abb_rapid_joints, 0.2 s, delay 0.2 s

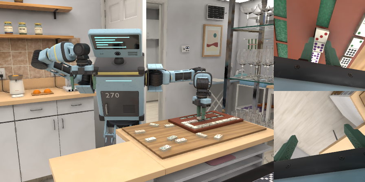R joints 148 42 -92 114 -60 98 -107, 396 -172 263, 0 0 -100, 0 100 0, 110. L joints 108 111 -85 126 90 -87 -44, 275 522 54, -1 0 -100, 86 50 0, 26. Torso joints 416. Base. Camera 1624 154 470, -98 -2 -18, -2 100 -1
T_ROB_R: MoveAbsJ [148.5,42.4,-92.1,114.0,-59.6,98.2,-106.6], vmax, fine, tool0;
T_ROB_R: g_MoveTo 110.0;
T_ROB_L: MoveAbsJ [107.5,110.5,-85.3,126.0,90.5,-86.5,-44.2], vmax, fine, tool0;
T_ROB_L: g_MoveTo 25.8;
Set_torso [416.0];
Set_base [0.0,0.0,0.0];

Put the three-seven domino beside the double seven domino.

T_ROB_L: MoveAbsJ [106.6,109.9,-86.3,126.5,89.5,-84.9,-43.0], vmax, fine, tool0;
T_ROB_L: g_MoveTo 14.8;
Set_base [-0.2,0.1,0.0];
